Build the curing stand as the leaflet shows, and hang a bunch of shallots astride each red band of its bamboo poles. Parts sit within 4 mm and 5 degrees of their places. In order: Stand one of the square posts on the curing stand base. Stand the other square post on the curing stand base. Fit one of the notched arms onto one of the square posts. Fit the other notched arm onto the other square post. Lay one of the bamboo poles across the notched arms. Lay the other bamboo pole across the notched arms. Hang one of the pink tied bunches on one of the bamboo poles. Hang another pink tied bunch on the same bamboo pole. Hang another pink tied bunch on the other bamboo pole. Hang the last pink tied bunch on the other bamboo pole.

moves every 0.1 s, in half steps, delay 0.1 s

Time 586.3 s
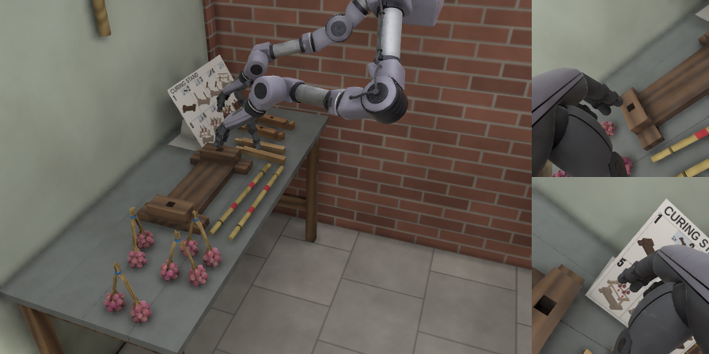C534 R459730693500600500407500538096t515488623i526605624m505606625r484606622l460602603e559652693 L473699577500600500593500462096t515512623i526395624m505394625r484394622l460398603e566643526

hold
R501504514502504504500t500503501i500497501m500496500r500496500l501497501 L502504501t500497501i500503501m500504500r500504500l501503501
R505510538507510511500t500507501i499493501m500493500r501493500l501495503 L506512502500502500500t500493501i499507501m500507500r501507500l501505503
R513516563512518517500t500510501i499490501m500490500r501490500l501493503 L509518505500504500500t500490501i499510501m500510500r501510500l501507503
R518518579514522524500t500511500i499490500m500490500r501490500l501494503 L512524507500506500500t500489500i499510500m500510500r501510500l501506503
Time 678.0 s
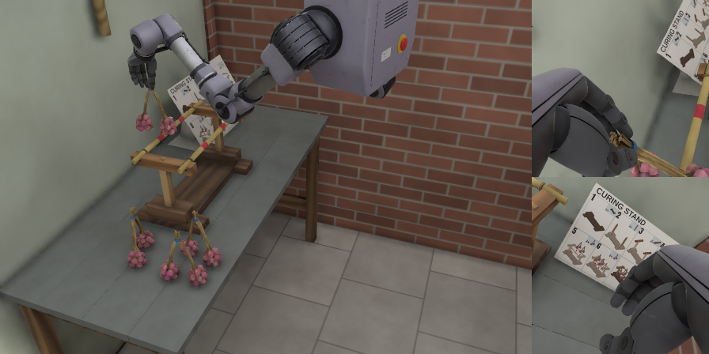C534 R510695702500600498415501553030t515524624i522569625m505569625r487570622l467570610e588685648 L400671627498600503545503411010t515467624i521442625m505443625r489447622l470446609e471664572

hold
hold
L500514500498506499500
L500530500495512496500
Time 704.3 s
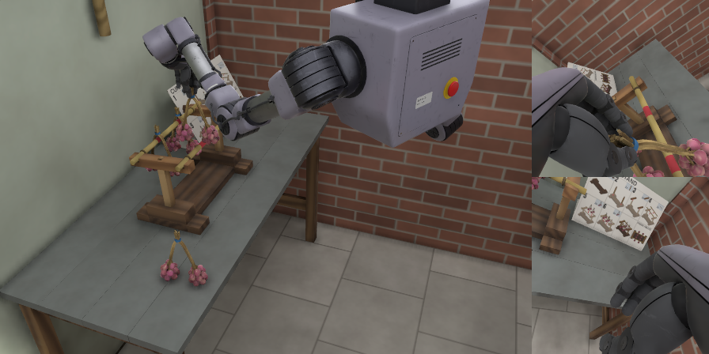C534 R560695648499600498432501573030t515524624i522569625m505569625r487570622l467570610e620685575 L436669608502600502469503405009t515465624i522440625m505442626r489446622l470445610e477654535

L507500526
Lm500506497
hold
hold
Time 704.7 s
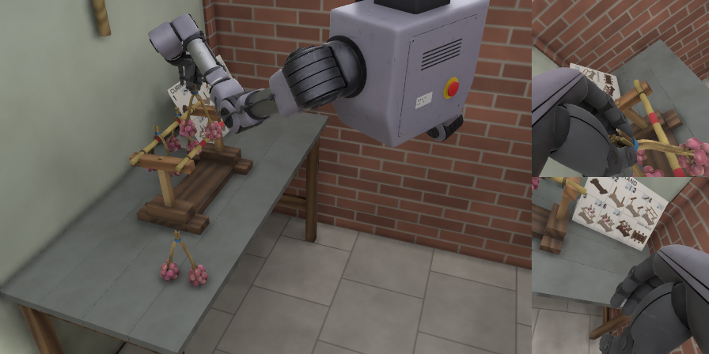C534 R560695648499600498432501573030t515524624i522569625m505569625r487570622l467570610e621685575 L437669612502600503470503405009t515465624i522440625m505442625r489446622l470445610e478653537

L498516499502508501500
L498534499502514501500
L497556497500512500500
L498570499500508500500
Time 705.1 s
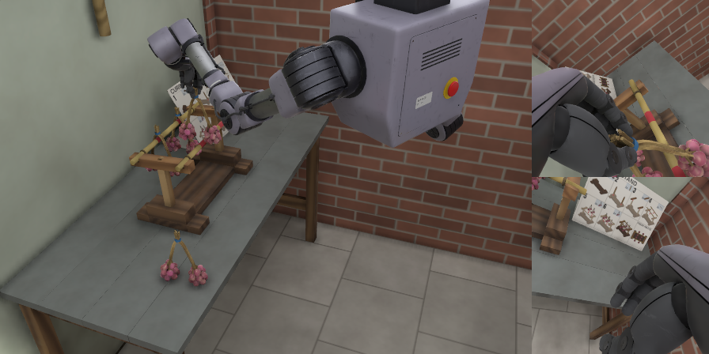C534 R560695648499600498432501573030t515524624i522569625m505569625r487570622l467570610e621685575 L437675612501600503463503407009t515465624i522440625m505443625r489446622l470445610e478654535

L498580499
L500582500
L500576500
L500572500
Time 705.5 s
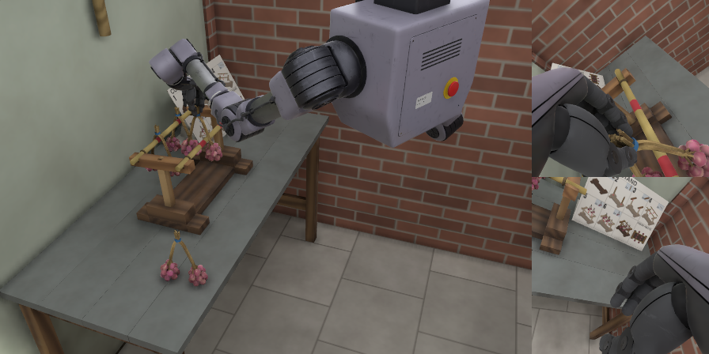C534 R560695648499600498432501573030t515524624i522569625m505569625r487570622l467570610e621685575 L437692612501600503462503408009t515465624i522440625m505443625r489446622l470445610e479658533

L500568500
L500560500
L500546500
L498540499
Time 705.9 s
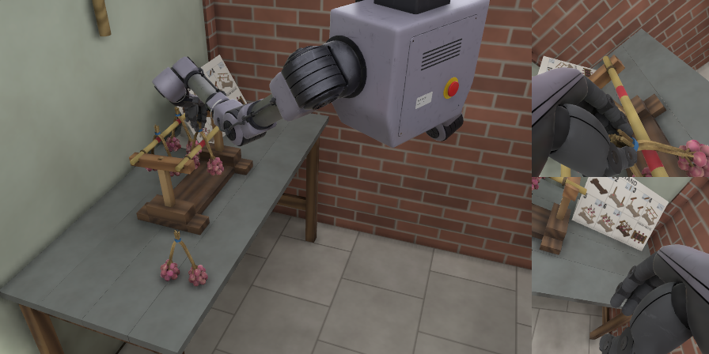C534 R560695648499600498432501573030t515524624i522569625m505569625r487570622l467570610e621685575 L437703612501600503462503408009t515465624i522440625m505443625r489446622l470445610e480659532

L500530500
L500522500
L500512500
hold
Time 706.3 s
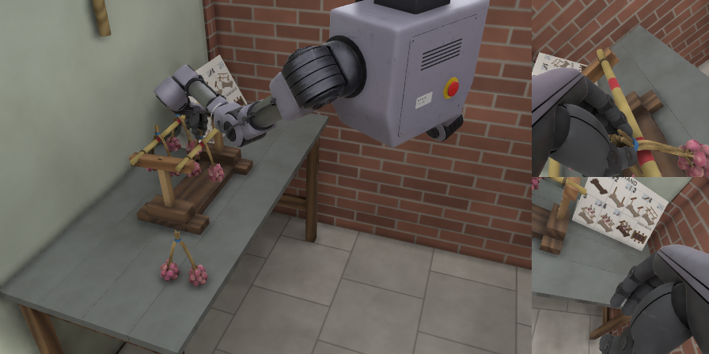C534 R560695648499600498432501573030t515524624i522569625m505569625r487570622l467570610e621685575 L437709612501600503462503408009t515465624i522440625m505443625r489446622l470445610e480660531

hold
hold
L500500500t500494499i500504499m500503499
Lt500501500i500501500m500501500
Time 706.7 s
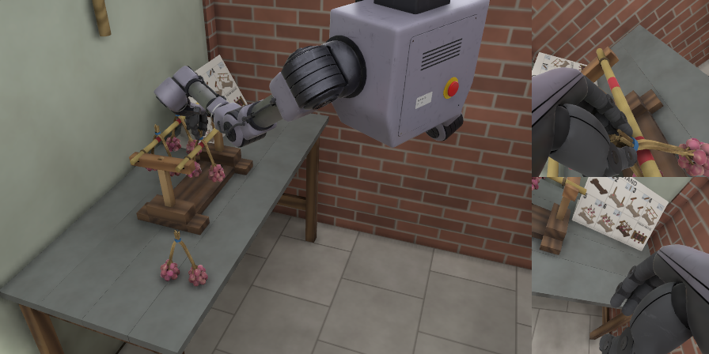C534 R560695648499600498432501573030t515524624i522569625m505569625r487570622l467570610e621685575 L437710611501600503462503408010t515466624i522440625m505443625r489446622l470445610e480660531

L500498500i500499500m500499500r500499500l500499500
hold
Lt500500499i500499500m500499500r500498500l500498500
L500496500t500501500i500499500m500499500r500498500l500498500
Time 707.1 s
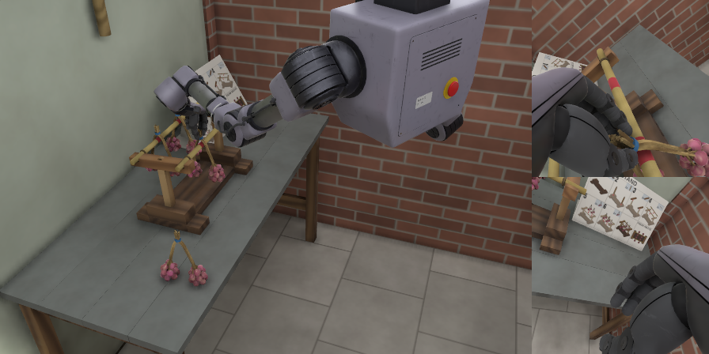C534 R560695648499600498432501573030t515524624i522569625m505569625r487570622l467570610e621685575 L437709611501600503462503408013t515467624i522438626m505441626r489445622l470444610e480660531

L500474497499500502500t500505500i500495500m500494500r500495500l499495500
L499452489t500508500i501491499m500491499r499489500l498493500
L494456457t500509500i501491499m500489499r499485500l498488500
L491480420498496499500i500495500m500493500
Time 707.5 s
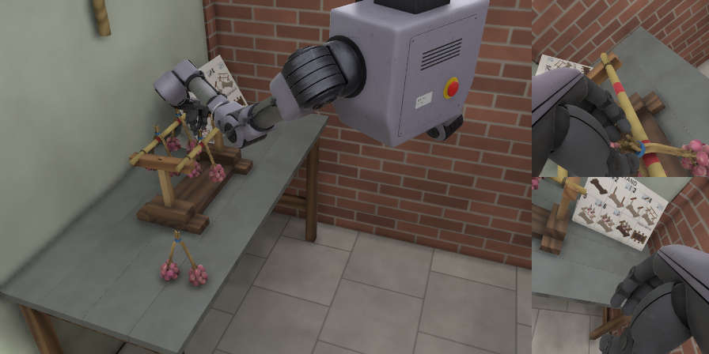C534 R560695648499600498432501573030t515524624i522569625m505569625r487570622l467570610e621685575 L437703610500600503462503408026t515473624i522431625m505434625r488437622l469438610e480661531

L488506395l498493500
L488524392497496500500l499496500
L488532392497496500500
L490532393498494499500
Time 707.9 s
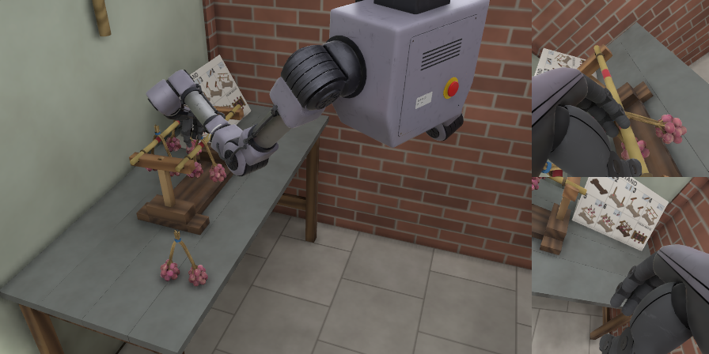C534 R560695648499600498432501573030t515524624i522569625m505569625r487570622l467570610e621685575 L434705587499600502465501406034t515478624i523428625m505429625r487428622l467428610e480675511

L488530395498494499500
L487530393
L487530393498496499500
L488530392498496499500
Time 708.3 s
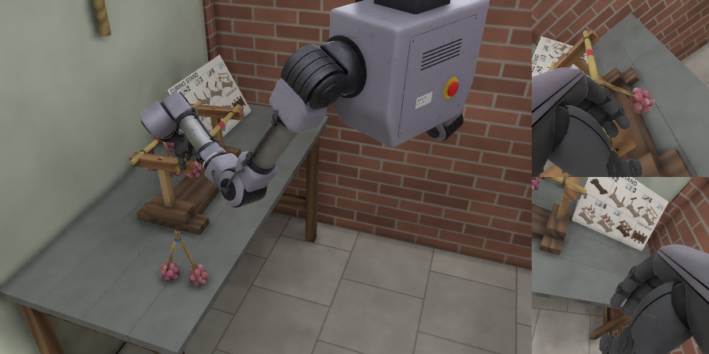C534 R560695648499600498432501573030t515524624i522569625m505569625r487570622l467570610e621685575 L431711565500600501468501405034t515478624i523428625m505429625r487428622l467428610e478681488

L488530395498496499500
L488532395498496499500
L487530396500494500500
L489530397
